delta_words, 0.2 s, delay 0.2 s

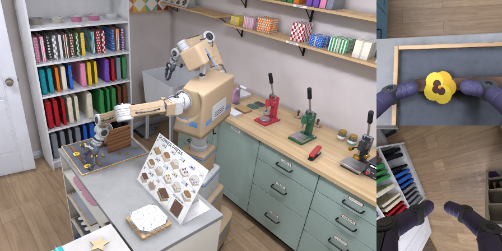R -117 839 2280, -32 91 28, 26 37 -89, 12, tips 0 -15 146, 0 14 146. L -540 1154 1570, -37 88 -28, -60 0 80, 48, tips 0 33 130, 0 -32 131. Base. Camera 2031, 3 48 88, 100 -5 0

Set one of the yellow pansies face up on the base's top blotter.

R right 0 open 1t500500500i500500500 L down 1 tipaway 0 close 9t500496500i500505500 B500500500
